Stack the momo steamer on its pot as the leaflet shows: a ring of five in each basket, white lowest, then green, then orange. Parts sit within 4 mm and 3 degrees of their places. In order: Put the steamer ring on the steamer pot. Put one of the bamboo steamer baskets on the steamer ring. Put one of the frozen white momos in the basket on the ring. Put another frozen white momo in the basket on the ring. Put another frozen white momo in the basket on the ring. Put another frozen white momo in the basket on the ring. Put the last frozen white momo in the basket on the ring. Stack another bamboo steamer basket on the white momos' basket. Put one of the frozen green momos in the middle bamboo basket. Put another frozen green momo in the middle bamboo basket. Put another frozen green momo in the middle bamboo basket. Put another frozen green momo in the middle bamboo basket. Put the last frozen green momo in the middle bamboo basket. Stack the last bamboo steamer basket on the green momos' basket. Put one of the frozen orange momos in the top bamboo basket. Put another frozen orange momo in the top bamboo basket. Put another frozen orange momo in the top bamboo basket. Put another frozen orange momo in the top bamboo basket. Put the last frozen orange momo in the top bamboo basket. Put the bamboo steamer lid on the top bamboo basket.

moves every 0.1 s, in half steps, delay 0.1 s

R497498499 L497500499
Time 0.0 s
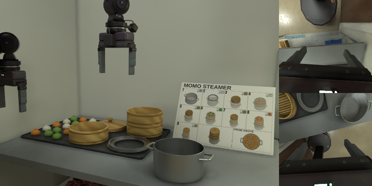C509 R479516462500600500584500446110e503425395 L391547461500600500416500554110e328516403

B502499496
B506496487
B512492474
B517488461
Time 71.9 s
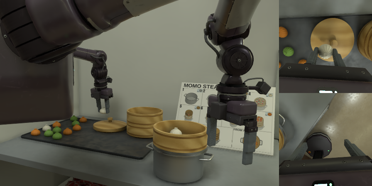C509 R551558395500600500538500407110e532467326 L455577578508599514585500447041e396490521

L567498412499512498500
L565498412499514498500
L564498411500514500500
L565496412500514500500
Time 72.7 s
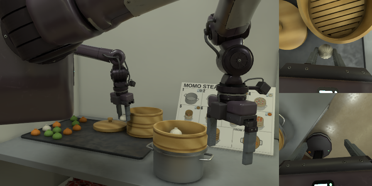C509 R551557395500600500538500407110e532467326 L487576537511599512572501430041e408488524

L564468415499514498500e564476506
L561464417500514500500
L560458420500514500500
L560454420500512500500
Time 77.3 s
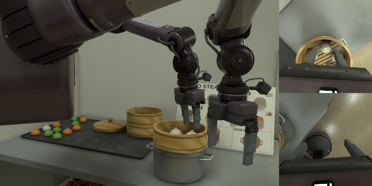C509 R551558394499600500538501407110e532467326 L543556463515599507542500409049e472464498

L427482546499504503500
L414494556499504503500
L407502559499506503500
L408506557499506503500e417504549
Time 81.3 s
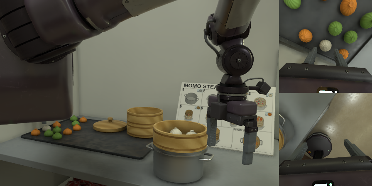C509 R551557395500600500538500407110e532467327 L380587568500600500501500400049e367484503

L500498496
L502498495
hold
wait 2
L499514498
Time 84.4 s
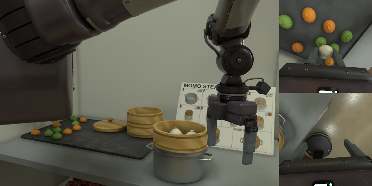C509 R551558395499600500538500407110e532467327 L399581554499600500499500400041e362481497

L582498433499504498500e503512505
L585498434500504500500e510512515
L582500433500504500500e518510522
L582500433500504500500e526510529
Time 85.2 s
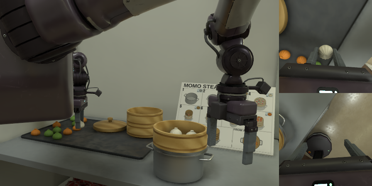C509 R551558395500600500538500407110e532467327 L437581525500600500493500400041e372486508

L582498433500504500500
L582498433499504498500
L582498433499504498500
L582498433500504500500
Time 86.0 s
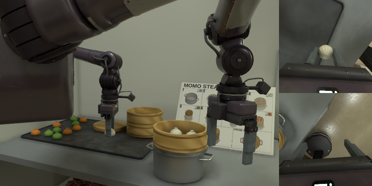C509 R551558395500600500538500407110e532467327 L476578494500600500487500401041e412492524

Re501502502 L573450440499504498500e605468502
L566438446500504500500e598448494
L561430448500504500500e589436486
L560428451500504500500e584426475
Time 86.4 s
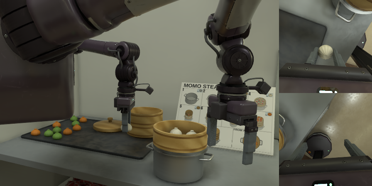C509 R551557395500600500538500407110e532467327 L490568483500600500484500401041e433482523

L562432450500504500500e581422465
L566440446500504500500e580418454
L573456440500504500500e584422441
L576472438e582432433
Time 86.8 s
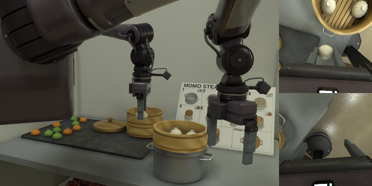C509 R551558395500600500538500407110e532467326 L507553470500600500481500402041e451464513

L572494443e576464438
L561516453499502498500e567498452
L535544473e549522473
L511562490
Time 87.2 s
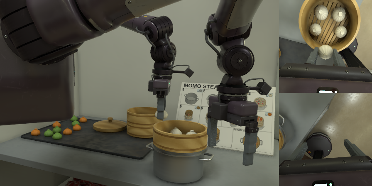C509 R551558394499600500538501407110e532467326 L521557460499600500480500402041e465461502

L499562498e521544502
L496548502
L496526502
L497508499
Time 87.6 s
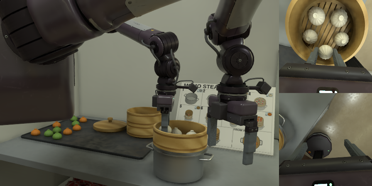C509 R551557395500600500538500407110e532467326 L521567460500600500480500402041e468467503

hold
hold
hold
hold
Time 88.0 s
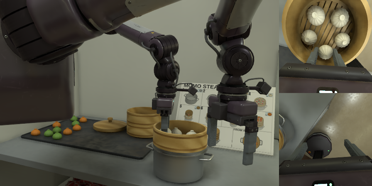C509 R551558395500600500538500407110e532467326 L521567460500600500480500402041e468467503

L496498502
L495498503
hold
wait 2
L500508500
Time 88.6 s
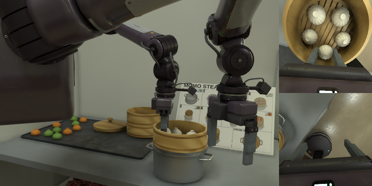C509 R551558395500600500538500407110e532467326 L520567460500600500480500402041e468467503

L500516500
L498518501
L497512499
L497508499
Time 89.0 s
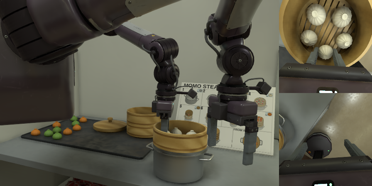C509 R551558395499600500538500407110e532467326 L521571460500600500480500402041e469469503

L497504499500500500510
L497502499500500500508
hold
hold
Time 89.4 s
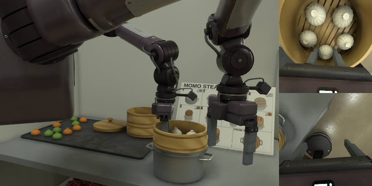C509 R551558395500600500538500407110e532467326 L521572460500600500480500402041e469470503

hold
hold
L497494499
L497474499
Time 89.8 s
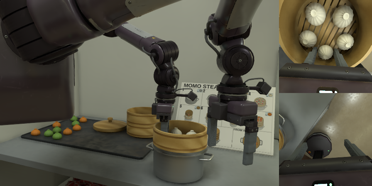C509 R551558395499600500538500407110e532467326 L521572460500600500480500402049e469470503

L498452501
L498432501
L496426506
L492440529500498500500
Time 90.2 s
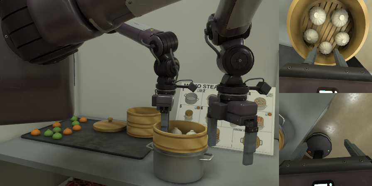C509 R551558395500600500538500407110e532467326 L521558461500600500480500402049e465464504

L488462556500494500479
L484484582500492500500
L481498599500490500500e453502531
L480506605500490500500e454504528
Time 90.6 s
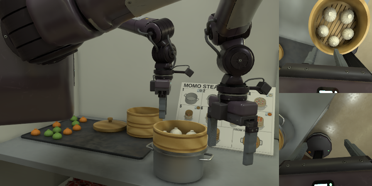C509 R551558395499600500538501407110e532467326 L518553475500600500485500401049e454462511

L481510602501490502500
L480518600501488502500
L480524600502488499500
L481526599502488499500
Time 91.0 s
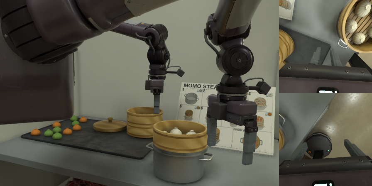C509 R551558395500600500538500407110e532467326 L514558501500600500494500400028e445466517

L481524599502488499500
L482518601502488499500
L481512599500490500500e491508505
L481508598500490500500e498504501
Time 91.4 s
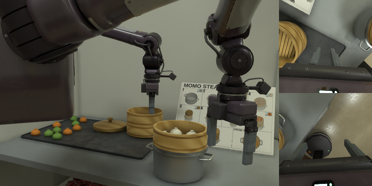C509 R551558395500600500538500407110e532467326 L511562521500600500502500400028e439469520

L482502592502492499500
L486500573502494499500
L490498550
L494498523
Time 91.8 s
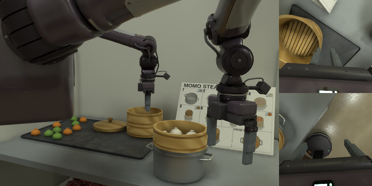C509 R551557395500600500538500407110e532467326 L508563539500600499508499400028e439470520

L497498504
hold
hold
hold
hold
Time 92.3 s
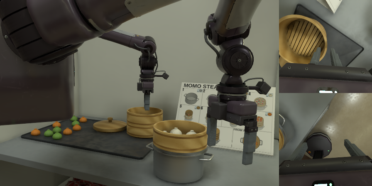C509 R551557395500600500538500407110e532467326 L507563541500600500508500400028e439470520

L498498496
L499498494
hold
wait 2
L498518496
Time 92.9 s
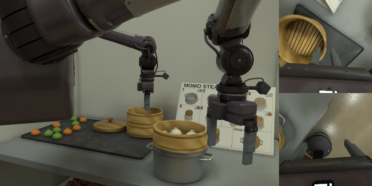C509 R551558395500600500538500407110e532467326 L507563541500600500508500400028e439470520

L496538497e515528503
L497548499e515534503
L499548498e513532503
L498538496e516528501
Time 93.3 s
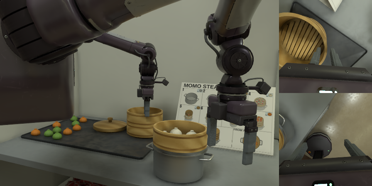C509 R551558395500600500538500407110e532467326 L507573541500600500508500400028e440477521

L499524498e513522500
L498510496
hold
hold
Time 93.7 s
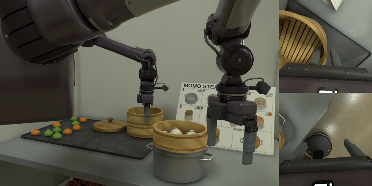C509 R551557395500600500538500407110e532467326 L507577541500600500508500400028e440479521

L499498498500500500472
L499498498
hold
hold
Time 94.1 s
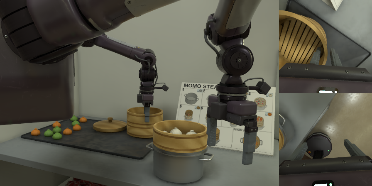C509 R551558395500600500538500407110e532467326 L507577541500600500508500400028e441479521

hold
hold
hold
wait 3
L498476496
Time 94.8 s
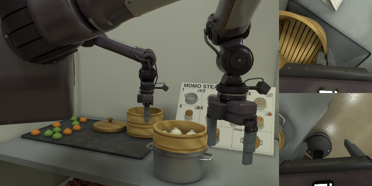C509 R551558395500600500538500407110e532467326 L507577541500600500508500400006e441479521

L499456494
L504450473
L508456451
L515470425
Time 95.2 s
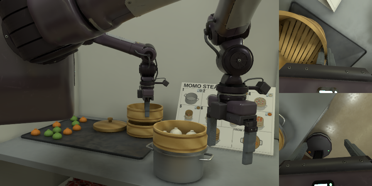C509 R551557395500600500538500407110e532467326 L508569537500600499508499400006e439476521

L521482406501502502500
L523482400501504502500
L521476401500504500500e529484487
L520466404499504498500
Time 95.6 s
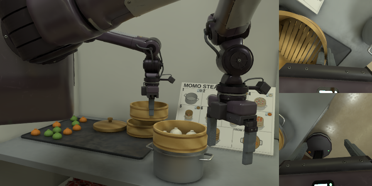C509 R551558395500600500538500407110e532467326 L513564518500600500506500400006e443473520

L520454407500504500500e535468480
L518446412500504500500e537452472
L520442416500504500500e536444466
L519446414500504500500e540452464
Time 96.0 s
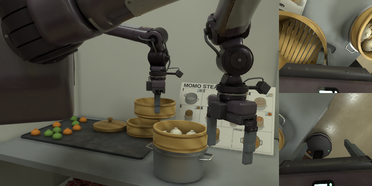C509 R551558395500600500538500407110e532467326 L518554498500600500503500400006e449464514

L519454409500504500500e542454458
L520466407500504500500e547464456
L520476404502504499500e551478456
L521484401500504500500
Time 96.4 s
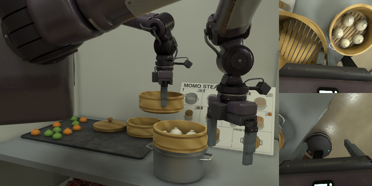C509 R551558395500600500538500407110e532467326 L522545477500600500500500400006e458456505

L522492399500504500500e556484447
L523496400500504500500e553478437
L521496401e553488437
L520498404500504500500e552500439
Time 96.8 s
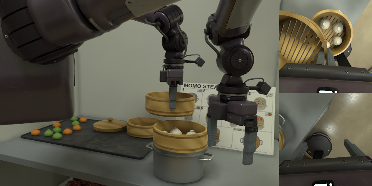C509 R551558395500600500538500407110e532467326 L528544455499600500498500400006e469452493

L519500409e547504442
L514502430
L508504453
L502502479
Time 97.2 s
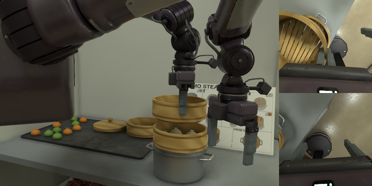C509 R551558394499600500538501407110e532467326 L532545437499600500496500400006e477453483

L498500496
L497498504501500497500
hold
hold
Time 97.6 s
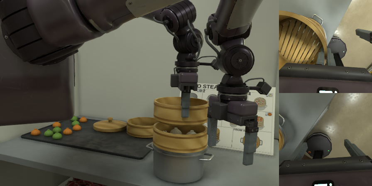C509 R551558395500600500538500407110e532467326 L532545436500600500496500400006e477453482

hold
hold
L496498505
hold
L496498505
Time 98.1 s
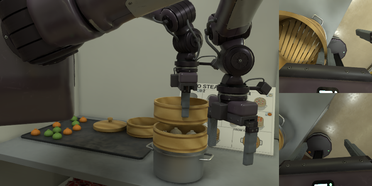C509 R551558395499600500538501407110e532467326 L532545436500600500496500400006e477453483

hold
hold
hold
L496516500
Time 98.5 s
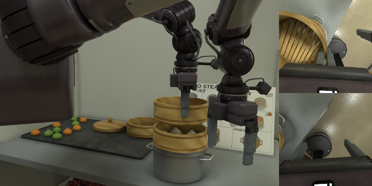C509 R551558395499600500538501407110e532467326 L532545436500600500496500400006e477453483

L496530500
L496532500
L497526499
L497518499
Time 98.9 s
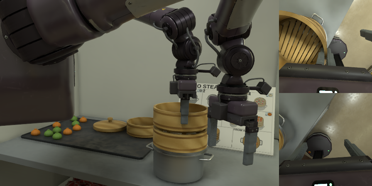C509 R551558395499600500538501407110e532467326 L532552436500600500496500400006e479457483

L496512502
hold
L496502502
hold
hold
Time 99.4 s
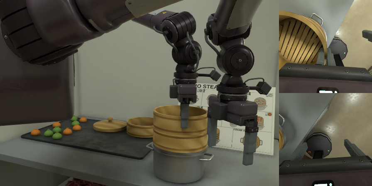C509 R551558395500600500538501407110e532467326 L532553436500600500496500400006e479458483

L496502502500500500516
hold
hold
hold
hold
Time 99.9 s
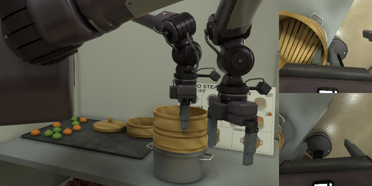C509 R551558395499600500538500407110e532467326 L532554436500600500496500400022e479458483

hold
L496486500
L496464502
L496448505
L490442507
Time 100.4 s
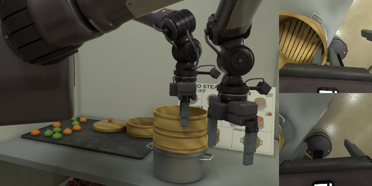C509 R551558395499600500538501407110e532467326 L532549436500600500496500400022e477455483

L475450526500500500529
L458468553e457478543
L443486572
L434494581
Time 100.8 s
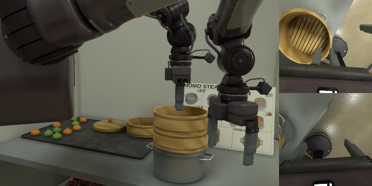C509 R551558394499600500538501407110e532467326 L526540444500600500496500400022e468450493

L433500584500502500500
L434502581
L436508580501502502500e428510553
L436518580e428516548
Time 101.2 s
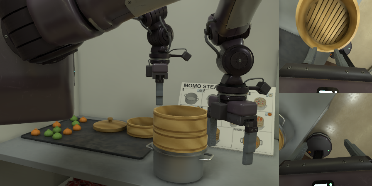C509 R551558395499600500538500407110e532467326 L511540463501600500495500400051e451452507

L438532577e432528546
L441544573500502500500e436536542
L444554567e442540536
L449564562e450542530
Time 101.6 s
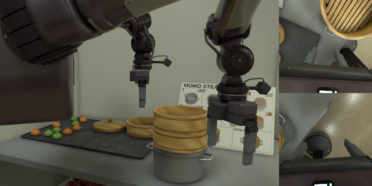C509 R551557395500600500538500407110e532467326 L498548480500600499493499400051e435459517

L453570558
L454574555503502501500
L455574552e457562522
L455574552500502500500e449570519
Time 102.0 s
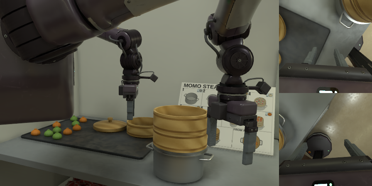C509 R551558395500600500538500407110e532467326 L488565493500600500492500400051e424471523

L453570558e446568512
L449564562e436564506
L444552567e432552499
L443540572502502499500e432538495
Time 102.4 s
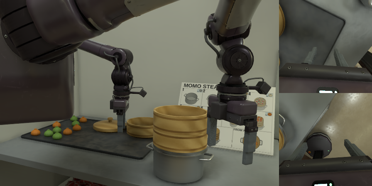C509 R551558395499600500538500407110e532467326 L476582509500600499492499400051e409486524

L440528576e435526486
L436518578
L436508578
L435502579500502500500
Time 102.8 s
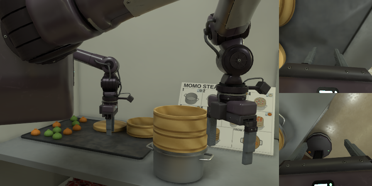C509 R551557395500600500538500407110e532467327 L464586524500600500491500400051e393492520

L436498580
L436496580
L437498579503502501500
L436498578
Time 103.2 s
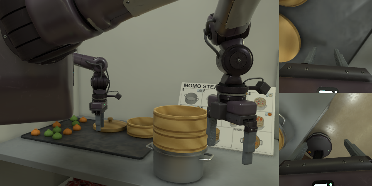C509 R551557395500600500538500407110e532467327 L450586543500600499490499401051e385494516

L437498579
L436498580500502500500
L436498580
L436498580
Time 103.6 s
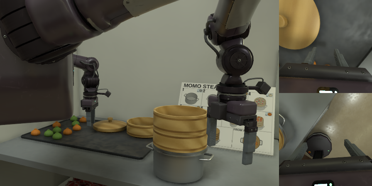C509 R551557395500600500538500407110e532467326 L436586561500600499488499401051e384493515

L436498578
L435496579503502501500
L438496577
L439500574500500500500
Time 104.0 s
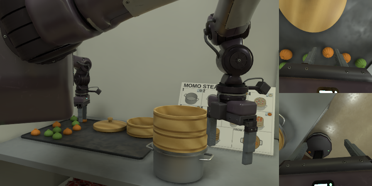C509 R551557395500600500538500407110e532467326 L421586580500600500487500401051e390492519

L448502565
L460502550
L476500528503500501500
L488498508
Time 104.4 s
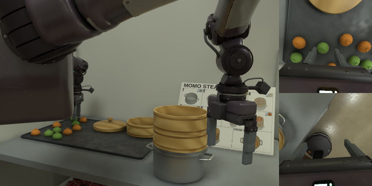C509 R551558395500600500538500407110e532467326 L411587593500600499487499401051e403492523

hold
hold
hold
hold
